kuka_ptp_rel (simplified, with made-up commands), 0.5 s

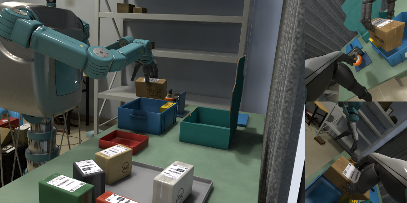R joints 72 -8 -72 75 64 -52 -7, 442 236 1000, 8 24 -97, 15 96 24, 52, tips 16 14 124, 21 81 125, 4 81 125. L joints -20 52 35 134 55 -79 17, 360 415 972, 0 0 -100, -100 0 0, 96, tips 15 12 123, 21 -106 124, 4 -106 125. Torso joints 328. Base. Camera 728 -1153 1229, -19 96 -23, 98 20 5

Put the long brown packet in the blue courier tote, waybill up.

R: PTP_REL {A1 1.93, A2 0.93, A3 -5.54, A4 0.21, A5 1.10, A6 4.60, A7 2.49}
R: GRIP(37.6)
L: PTP_REL {A1 -0.04, A2 -0.02, A3 0.20, A4 0.10, A5 0.10, A6 -0.09, A7 -0.01}
